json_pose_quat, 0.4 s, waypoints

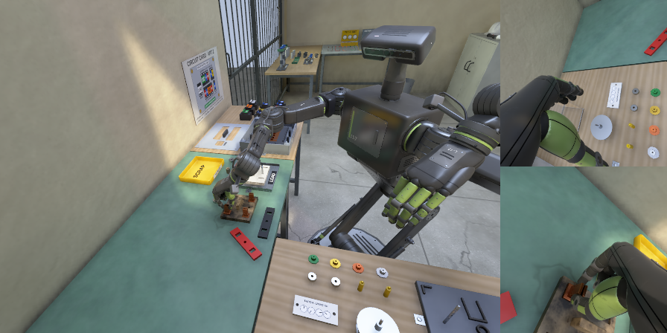R 642 -68 903, -1 0 -100, 80 -60 -1, 5, tips 15 32 124, 16 60 125, 7 43 71, -10 41 63, -21 40 56. L 337 372 1171, 0 0 -100, -100 0 0, 96, tips 15 12 123, 21 -106 124, 4 -106 125, -13 -107 122, -28 -104 102. Base. Camera 739 587 1537, -25 -78 -58, -93 36 -8
{"right": {"position": [0.642, -0.068, 0.903], "rotation": [0.003, -0.894, -0.448, 0.002], "gripper": 0.005, "thumb": [0.015, 0.032, 0.124], "index": [0.016, 0.060, 0.125], "middle": [0.007, 0.043, 0.071], "ring": [-0.010, 0.041, 0.063], "little": [-0.021, 0.040, 0.056]}, "left": {"position": [0.337, 0.372, 1.171], "rotation": [0.001, 0.707, -0.707, 0.000], "gripper": 0.096, "thumb": [0.015, 0.012, 0.123], "index": [0.021, -0.106, 0.124], "middle": [0.004, -0.106, 0.125], "ring": [-0.013, -0.107, 0.122], "little": [-0.028, -0.104, 0.102]}, "base": [0.000, 0.000, 0.000]}

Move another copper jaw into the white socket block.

{"right": {"position": [0.632, -0.081, 0.949], "gripper": 0.000, "thumb": [0.016, 0.043, 0.121], "index": [0.017, 0.048, 0.121], "middle": [0.007, 0.044, 0.067], "ring": [-0.010, 0.041, 0.059], "little": [-0.021, 0.041, 0.054]}, "left": {"position": [0.337, 0.373, 1.171]}}
